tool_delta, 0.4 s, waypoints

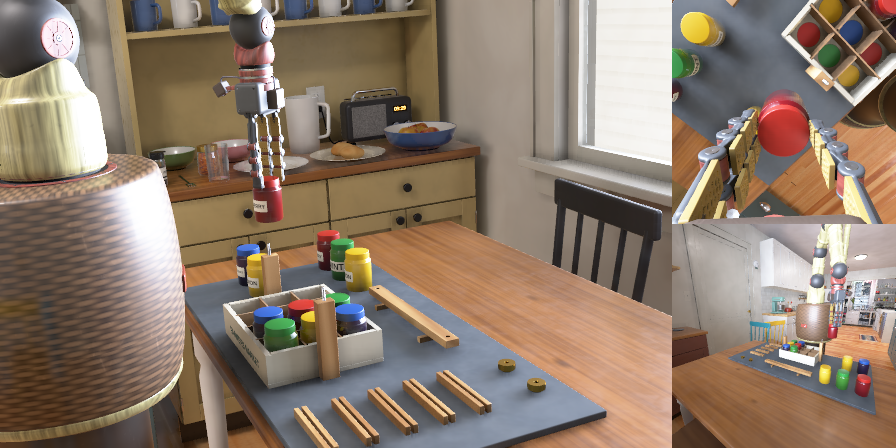R -158 319 1559, 0 100 1, -39 1 -92, 49. Camera 608, -2 26 96, 100 7 0

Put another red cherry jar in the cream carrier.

R548648510499500500496
